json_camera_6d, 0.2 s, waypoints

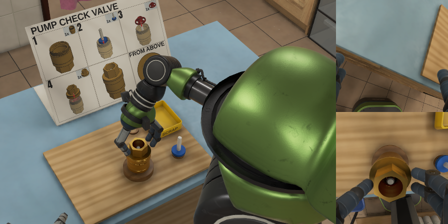R -75 86 1328, -2 69 72, 84 -38 39, 53, tips 0 -36 146, 12 35 147, -12 34 147. L -282 294 1133, -23 16 96, 61 -74 27, 126, tips 0 75 145, 12 -74 147, -12 -74 147. Camera 1128, 4 -70 -71
{"right": {"position": [-0.075, 0.086, 1.328], "rotation": [-0.547, -0.609, 0.575, 0.837, -0.383, 0.391], "gripper": 0.053, "thumb": [0.000, -0.036, 0.146], "index": [0.012, 0.035, 0.147], "middle": [-0.012, 0.034, 0.147]}, "left": {"position": [-0.282, 0.294, 1.133], "rotation": [-0.758, -0.648, -0.077, 0.609, -0.745, 0.273], "gripper": 0.126, "thumb": [0.000, 0.075, 0.145], "index": [0.012, -0.074, 0.147], "middle": [-0.012, -0.074, 0.147]}}

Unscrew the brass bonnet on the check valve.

{"right": {"position": [-0.077, 0.086, 1.326], "rotation": [0.041, -0.716, 0.697, 0.998, 0.056, -0.001], "gripper": 0.053, "thumb": [0.000, -0.035, 0.146], "index": [0.012, 0.035, 0.147], "middle": [-0.012, 0.034, 0.147]}, "left": {"position": [-0.282, 0.294, 1.133], "rotation": [-0.758, -0.648, -0.077, 0.609, -0.745, 0.273], "gripper": 0.126, "thumb": [0.000, 0.075, 0.145], "index": [0.012, -0.074, 0.147], "middle": [-0.012, -0.074, 0.147]}}
